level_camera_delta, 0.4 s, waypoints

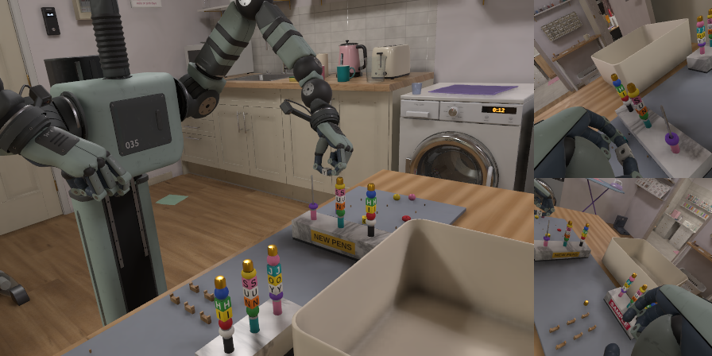R -238 189 531, 11 94 33, 95 -1 -30, 18, tips 14 18 91, 14 61 91, 6 37 62, -8 34 55. L 103 284 819, -31 91 -28, -64 2 76, 4, tips 14 -27 90, 16 -49 91, 6 -38 52, -9 -35 47. Base. Camera 410, -3 32 95, 100 8 0

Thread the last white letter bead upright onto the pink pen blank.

R499500499500500500499t500500500i500500500m500500500r500500500 L477474462499483499496t501494498i501505497m500500500r500500500
